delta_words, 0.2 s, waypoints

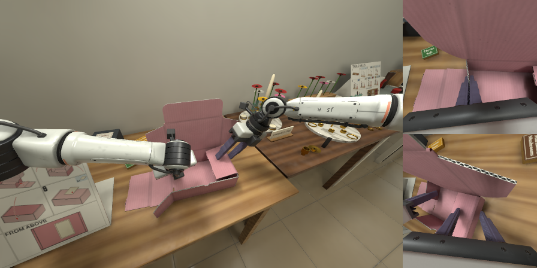R 98 410 378, -46 88 7, 82 40 40, 60. L -116 454 339, -23 85 47, 90 1 43, 2. Camera 490, 0 62 79, 100 0 0

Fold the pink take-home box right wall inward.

R left 3 down 17 away 1 tipaway 4 cw 3 tipright 11 close 12 L right 2 down 4 near 1 tipnear 1 cw 1 tipright 1 close 2
